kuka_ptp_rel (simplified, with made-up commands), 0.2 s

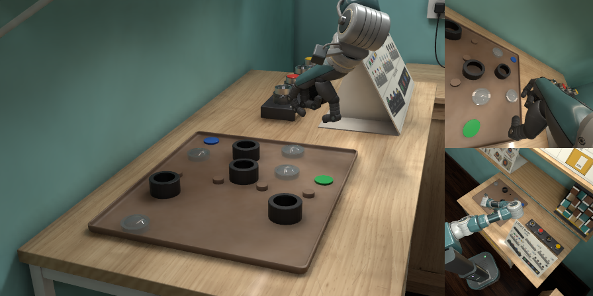R joints 50 107 -80 137 53 -91 138, 233 -455 100, -6 4 -100, -16 -99 -3, 28, tips 16 17 107, 16 77 107, 6 43 74, -10 40 66, -21 39 59. Torso joints 777. Base. Camera 1167 64 494, -71 -58 -39, -62 78 -3

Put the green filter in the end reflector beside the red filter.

PTP_REL {A1 0.43, A2 -0.30, A3 -1.83, A4 1.74, A5 -5.26, A6 2.28, A7 -4.07}
GRIP(27.5)
SET_torso({t1 0.8})
